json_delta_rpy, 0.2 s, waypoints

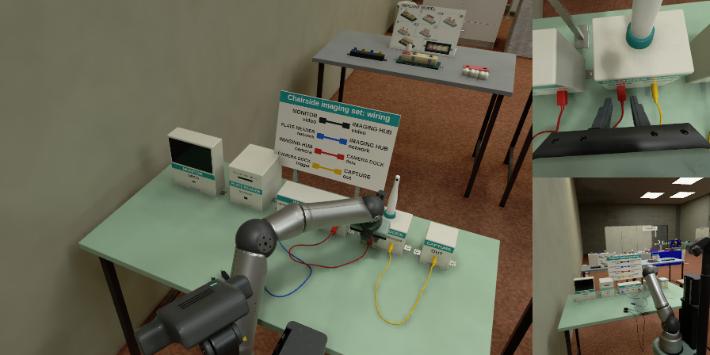R -121 -633 81, 1 -46 -89, -100 -1 0, 31. Base. Camera -278 434 1071, 36 -72 -59, -90 -44 0

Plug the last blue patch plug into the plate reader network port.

{"arm": {"position": {"x": -0.4, "y": 17.0, "z": 31.0}, "rotation": {"roll": 0.1, "pitch": 0.0, "yaw": 0.0}}, "base": {"forward": -0.2, "left": 0.0, "turn_left": 0.0}}
